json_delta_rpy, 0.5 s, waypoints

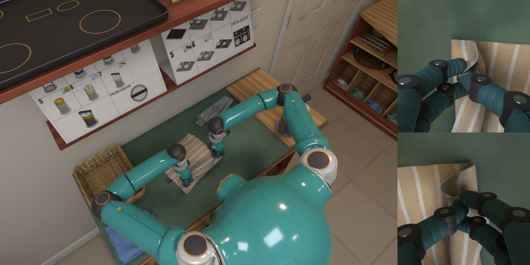R 398 -99 72, 0 0 -100, -98 -18 0, 0, tips 0 -4 145, 12 4 148, -12 -6 143. L 357 93 77, -9 -2 -100, 98 19 -9, 0, tips 0 3 146, 12 -5 147, -12 2 145. Base. Camera -78 271 1148, 48 -29 -83, -55 -84 -3

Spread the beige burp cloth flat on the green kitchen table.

{"right": {"position": {"x": -2.7, "y": -0.6, "z": 1.3}, "rotation": {"roll": 0.0, "pitch": 0.2, "yaw": 0.0}, "thumb": {"thumb_x": 0.0, "thumb_y": 29.1, "thumb_z": -20.4}, "index": {"index_x": 0.0, "index_y": -27.8, "index_z": -16.7}, "middle": {"middle_x": 0.0, "middle_y": -15.7, "middle_z": -10.6}}, "left": {"position": {"x": -2.9, "y": -0.7, "z": 0.5}, "rotation": {"roll": 0.0, "pitch": -0.2, "yaw": 0.1}, "thumb": {"thumb_x": 0.0, "thumb_y": -30.3, "thumb_z": -21.2}, "index": {"index_x": 0.0, "index_y": 25.1, "index_z": -14.7}, "middle": {"middle_x": 0.0, "middle_y": 21.0, "middle_z": -13.3}}, "base": {"forward": 0.1, "left": -0.5, "turn_left": 0.0}}
